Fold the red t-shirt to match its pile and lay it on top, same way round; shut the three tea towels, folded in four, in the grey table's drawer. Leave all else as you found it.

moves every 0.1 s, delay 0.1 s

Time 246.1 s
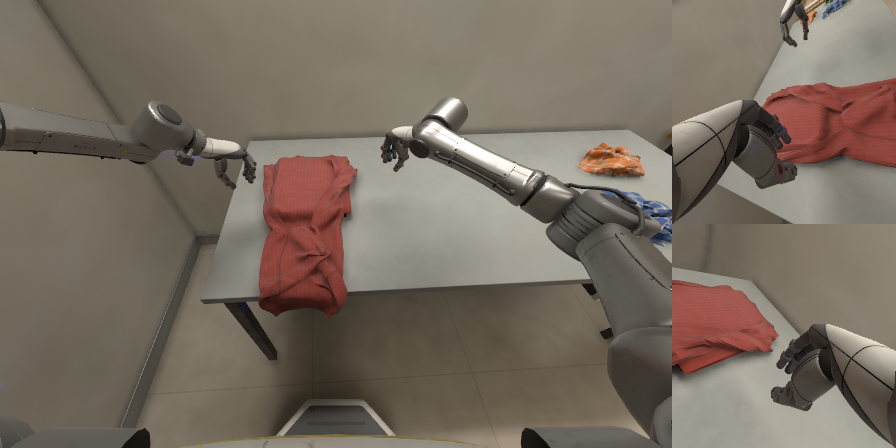C549 R540614416495599509456490589030t515528634i524573636m506574635r489575631e604576316 L425614396503600503423504436033t515474634i525425635m506425635r489425632e372526309 E500549

L485499510501496499500
L492499505
hold
hold
hold
hold
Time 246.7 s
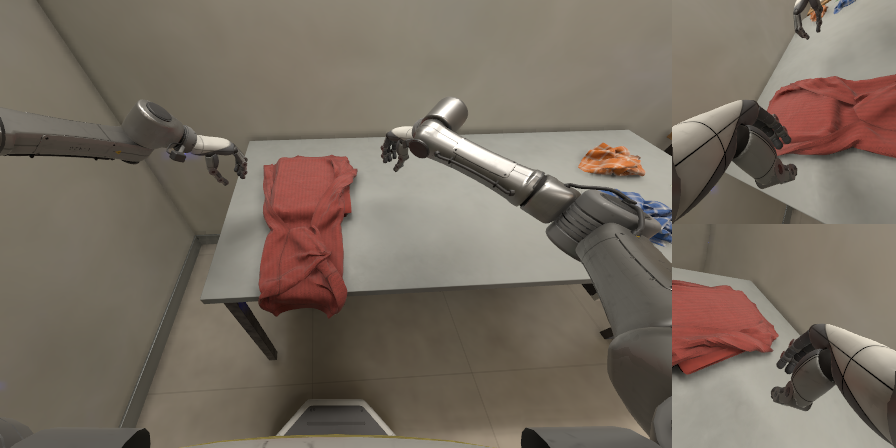C549 R540614416495599509456490589030t515528634i524573636m506574635r489575631e604576316 L421614399504600504425505434033t515474634i525425635m506425635r489425632e371527309 E500549

hold
L502498498
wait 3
B502500500
B507501500
B515502500
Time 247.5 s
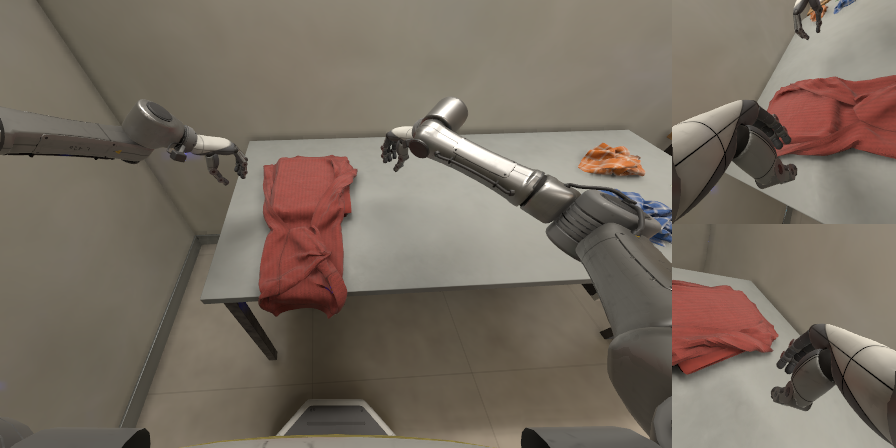C549 R540613416495599509456490589030t515528634i524573636m506574635r489575631e603576317 L421613399504600504425505434033t515474634i525425635m506425635r489425632e371527310 E500549

B524503501
B531504501
B537505501
B542506501
L500498498 B546507501
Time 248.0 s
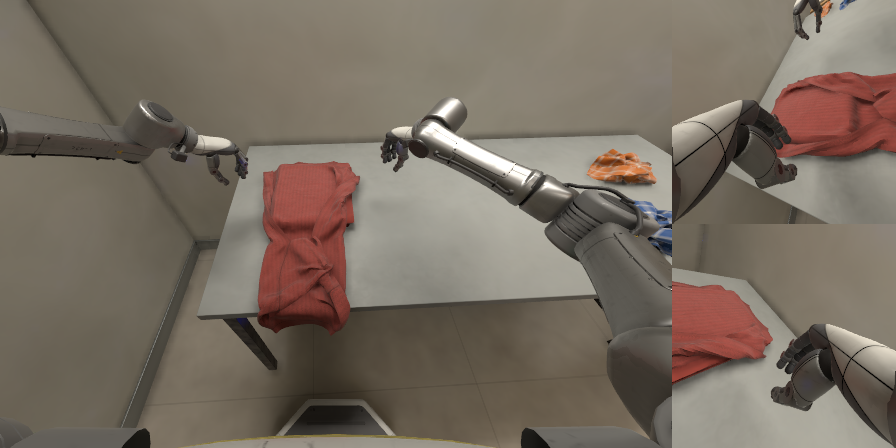C549 R540614416495599509456490589030t515528634i524573636m506574635r489575631e603576319 L421614399504600504425505434033t515474634i525425635m506425635r489425632e371527312 E500549

B548507501
B548507502
B547506502
B545506501
B541506501
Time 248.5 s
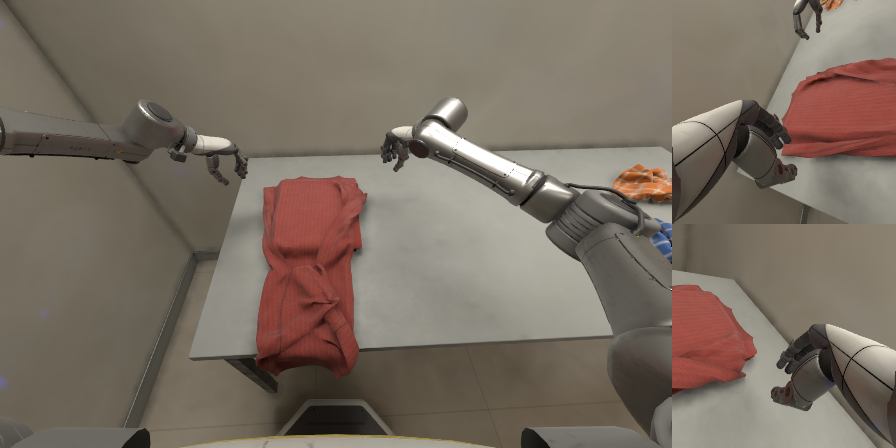C549 R540614416495600509456490589030t515528634i524573636m506574635r489575631e604576318 L421614399504600504425505434033t515474634i525425635m506425635r489425632e371527311 E500549

B536505501
B529503501
B521503501
B513502500
hold
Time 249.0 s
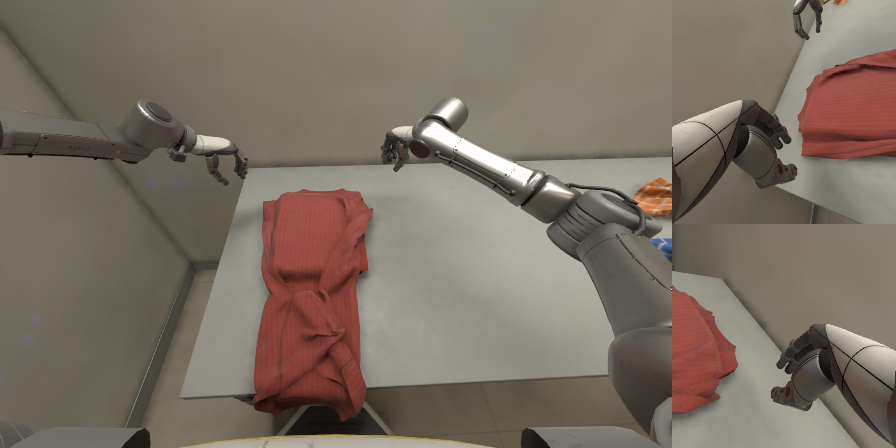C549 R540614415495600509456490589030t515528634i524573636m506574635r489575631e604576315 L421614398504600503425505434033t515474634i525425635m506425635r489425632e371527307 E500549

hold
R501499497 Lt500501500i500499500r500501500
R497503496500502500500 L504503502500502500500
R494509494499504500500 L507508506499504501500t500494499i500503500m500501500
R490515490499507500500 L509513509499507501500t500500501i500501500
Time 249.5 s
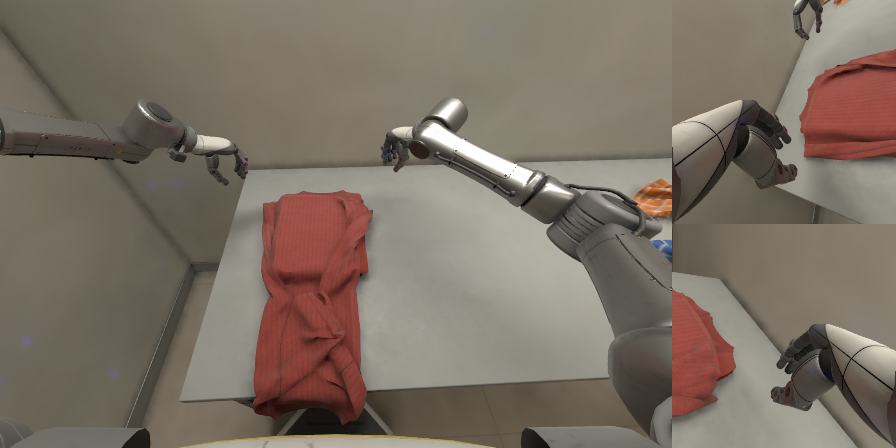C549 R539614416495599509457490590030t515528634i524573636m506574635r489575631e604577316 L421614399504600504425505435034t514475634i525424635m506425635r489426632e372528310 E500549

R488517487499509499500 L512516511500509501500t500498500i500501500
R487519485499509499500 L512519510500509501500t501489498i499506499m500504499
R488519486499509499500 L511519509500509502500t500497500i500501500m500501500
R489521487498510500500 L511519508500510502500t499503501i500499501m500499501
R490521489498510500500 L511520507499510502500m500498501
